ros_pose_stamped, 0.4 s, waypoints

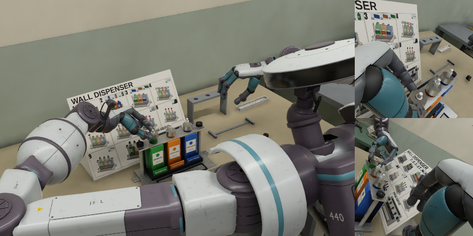R 640 -121 1014, 20 43 -88, 36 80 47, 37, tips 21 29 153, 34 86 154, 9 86 155. L 616 216 973, -33 -69 -64, -90 43 1, 14, tips 22 -34 153, 23 -82 155, 9 -55 81. Base. Camera -383 575 1671, 77 -36 -52, -43 -90 -2
right_pose: {position: {x: 0.6402, y: -0.1214, z: 1.0138}, orientation: {x: 0.203, y: 0.948, z: 0.238, w: 0.055}}
right_gripper: {position: 0.0368}
right_thumb: {thumb_x: 0.0211, thumb_y: 0.0292, thumb_z: 0.1532}
right_index: {index_x: 0.0339, index_y: 0.0864, index_z: 0.1544}
right_middle: {middle_x: 0.0091, middle_y: 0.0864, middle_z: 0.1545}
left_pose: {position: {x: 0.6160, y: 0.2161, z: 0.9732}, orientation: {x: 0.487, y: -0.764, z: 0.223, w: 0.360}}
left_gripper: {position: 0.0138}
left_thumb: {thumb_x: 0.0224, thumb_y: -0.0345, thumb_z: 0.1530}
left_index: {index_x: 0.0229, index_y: -0.0820, index_z: 0.1548}
left_middle: {middle_x: 0.0091, middle_y: -0.0554, middle_z: 0.0807}
base: {forward: 0.0000, left: 0.0000, turn_left: 0.000}

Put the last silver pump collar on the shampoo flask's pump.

right_pose: {position: {x: 0.6404, y: -0.1215, z: 1.0136}, orientation: {x: 0.203, y: 0.948, z: 0.238, w: 0.054}}
right_gripper: {position: 0.0366}
right_thumb: {thumb_x: 0.0207, thumb_y: 0.0289, thumb_z: 0.1532}
left_pose: {position: {x: 0.6165, y: 0.2159, z: 0.9668}, orientation: {x: 0.488, y: -0.764, z: 0.222, w: 0.360}}
left_gripper: {position: 0.0000}
left_thumb: {thumb_x: 0.0227, thumb_y: -0.0400, thumb_z: 0.1519}
left_index: {index_x: 0.0231, index_y: -0.0764, index_z: 0.1536}
left_middle: {middle_x: 0.0091, middle_y: -0.0554, middle_z: 0.0809}
base: {forward: 0.0001, left: 0.0000, turn_left: 0.000}
